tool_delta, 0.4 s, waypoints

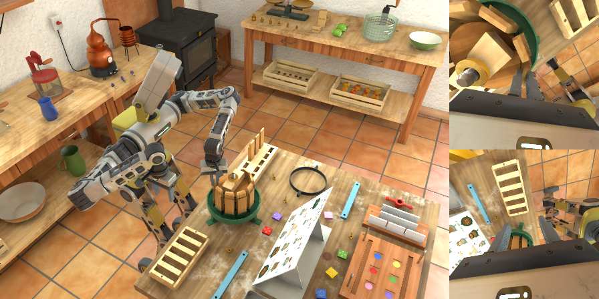R -257 1006 880, 0 100 0, -86 0 50, 58. L -77 1142 1065, 0 100 0, -100 0 -10, 10. Base. Camera 1358, -2 67 75, 100 3 0

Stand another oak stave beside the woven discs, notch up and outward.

R500500500 L500501501500500500515 B500500500
